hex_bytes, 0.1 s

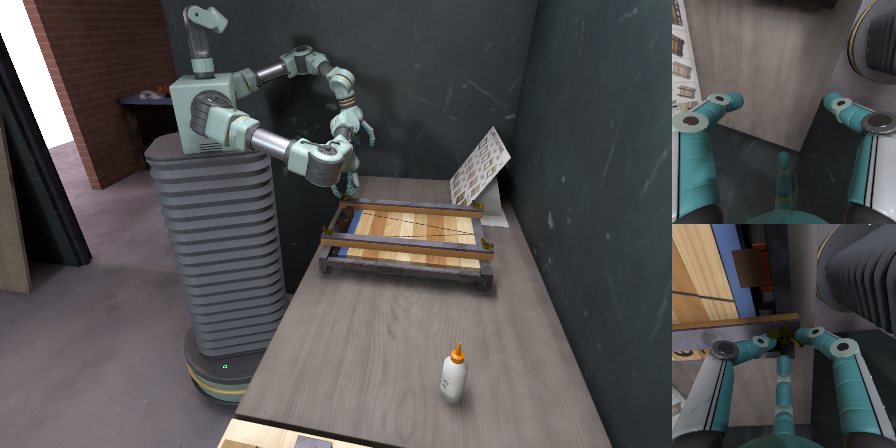R 22 531 1210, 1 100 0, -66 0 75, 27, tips 0 -19 146, 23 10 148, -18 10 147. L 74 423 1424, 24 97 -3, -85 20 -49, 100, tips 0 58 147, 51 -29 146, -50 -29 147. Base. Camera 663, -1 48 88, 100 3 0

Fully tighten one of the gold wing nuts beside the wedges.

7FF80D7FE8027FC720D5F8008008008008008008008008008008008008008008004BA800800800800800800800800800800800800
